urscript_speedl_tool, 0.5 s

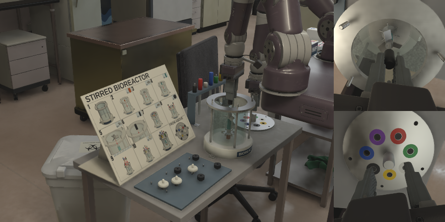R 382 702 1678, 0 100 0, 39 0 92, 45. L 239 565 1448, 0 100 0, 54 0 84, 16. Base. Camera 782, 0 40 92, 100 0 0

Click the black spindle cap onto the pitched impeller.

speedl(in_tool([0.000, 0.000, 0.000, 0.00, 0.00, 0.00]), a=5) # right
rq_move(134) # right
speedl(in_tool([-0.002, 0.000, 0.026, 0.00, 0.00, 0.00]), a=5) # left
rq_move(229) # left
set_base([0.000, 0.000, 0.000])
